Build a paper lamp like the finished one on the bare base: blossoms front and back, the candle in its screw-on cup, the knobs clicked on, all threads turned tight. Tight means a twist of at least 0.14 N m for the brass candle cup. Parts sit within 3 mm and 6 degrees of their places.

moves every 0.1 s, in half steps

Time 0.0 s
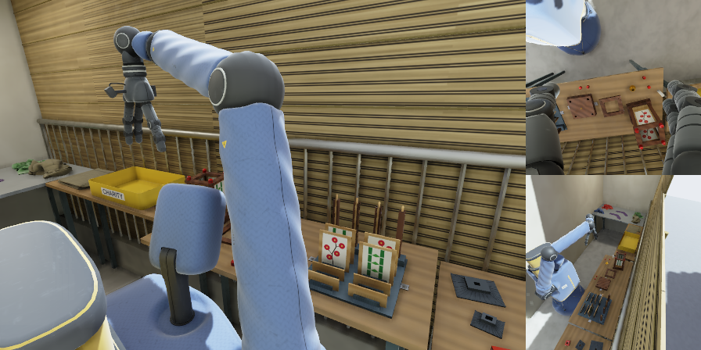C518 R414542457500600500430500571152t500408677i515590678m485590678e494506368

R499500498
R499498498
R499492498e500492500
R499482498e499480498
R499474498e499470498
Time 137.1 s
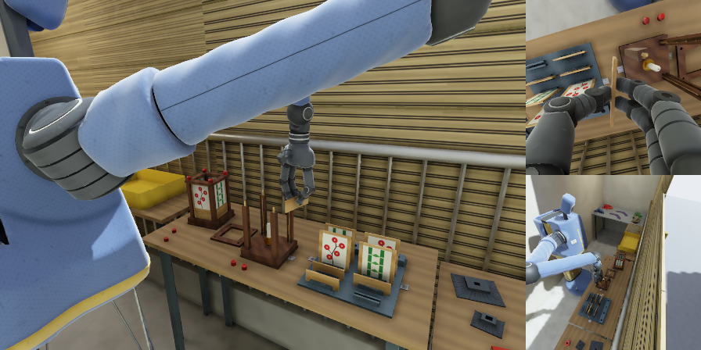C518 R523590461497600502434497575000t500488676i515510679m485510678e561476361

R454472549503464500500e489478554
R458492544501466502500e494488551
R465514537501472502500e499502544
R477526523503482500500e501512533
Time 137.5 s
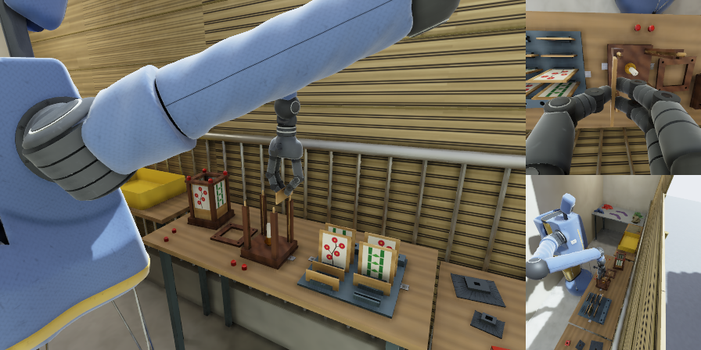C518 R515588471496600502417496556000t500488676i515510679m485510678e559473373

R490530510e504516517
R494524502
R497512500
R497502500500500500500
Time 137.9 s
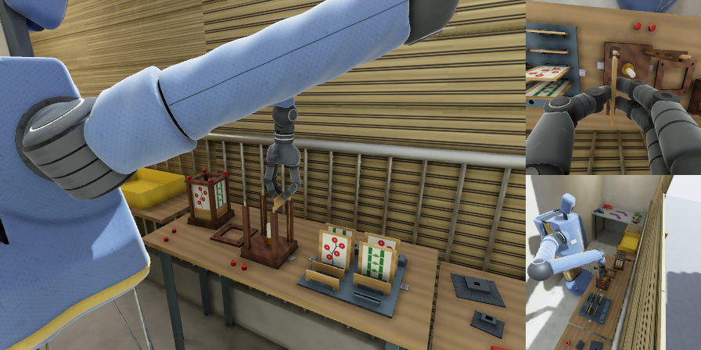C518 R514593472496600502415495553000t500488676i515510679m485510678e560476375

R497500500
hold
hold
hold
R497502500500502500500
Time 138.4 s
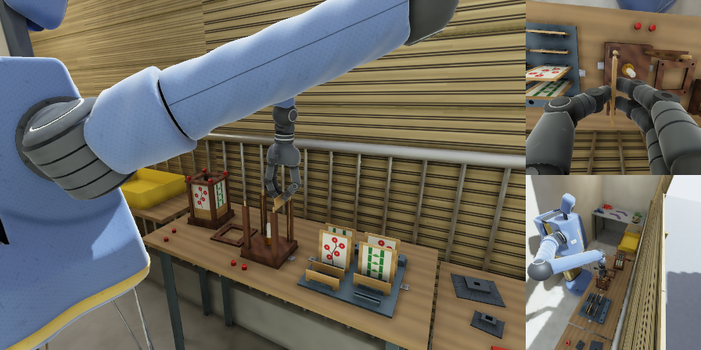C518 R514593472496600502415495553000t500488676i515510679m485510678e560476375

R496504501
R496506501500502500500
R497506500
R496506498
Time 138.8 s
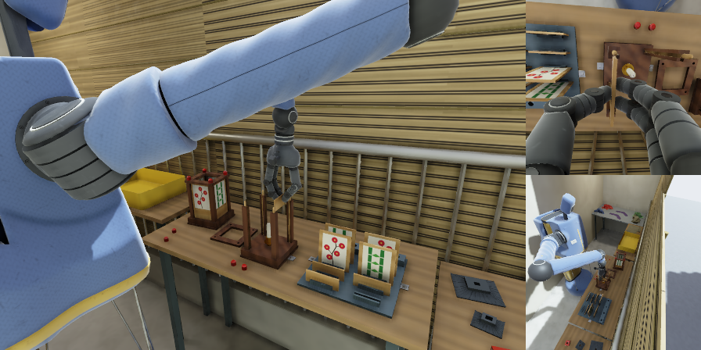C518 R513595472496600502416495554000t500488676i515510679m485510678e560477376

R496508498
R497508500
R497506500
hold
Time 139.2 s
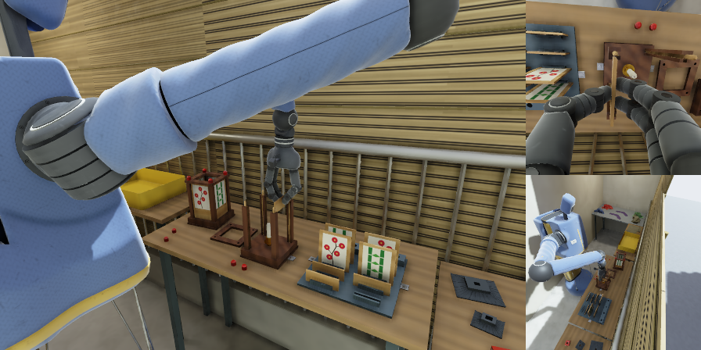C518 R513596472496600502416495554000t500488676i515510679m485510678e561478376

R497500500
hold
hold
R497520502496500498500
R497540502494500499500
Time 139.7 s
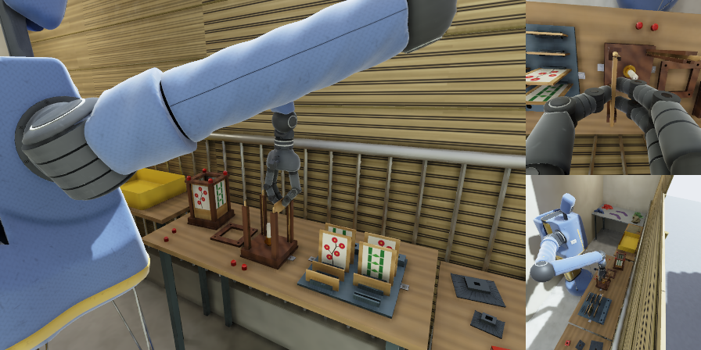C518 R513600472496600500416497554000t500488676i515510679m485510678e561478378

R500552503499500506500
R500552500506500513500e518546473
R500552497512500516500e519552455
R500550497513500518500
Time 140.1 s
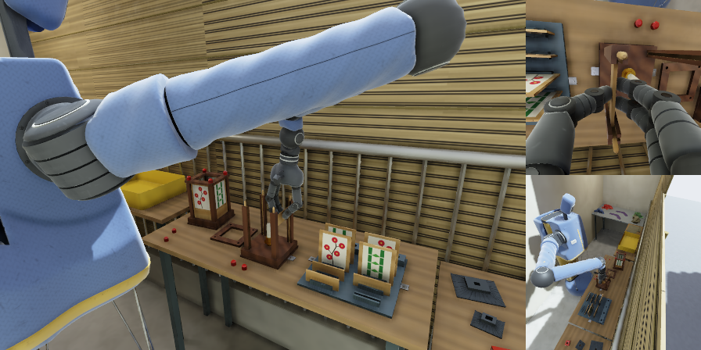C518 R514611472487599505417486554000t500488676i515510679m485511678e564488375

R502550496514500520500
R500552497514500520500
R499556498512500516500
R499560498508500511500e508550477
